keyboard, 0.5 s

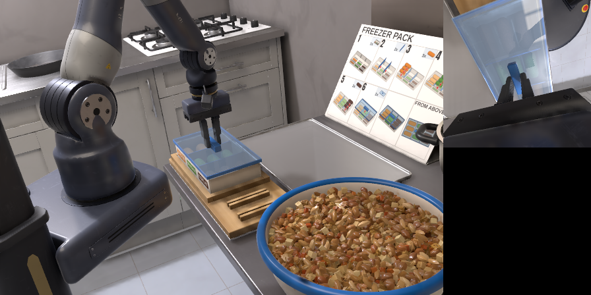R -91 481 1063, 0 100 0, -92 0 -40, 17. Base. Camera 1347, -6 43 90, 99 14 0

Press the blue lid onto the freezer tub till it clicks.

> f9 x10
